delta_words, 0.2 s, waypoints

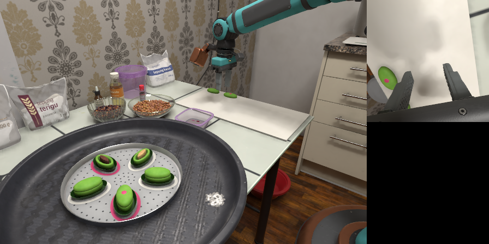R 160 350 991, 0 100 -1, -70 -1 -71, 49. Camera 449, -1 46 89, 100 2 0

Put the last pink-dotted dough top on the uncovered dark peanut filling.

R right 31 down 4 away 59 ccw 3
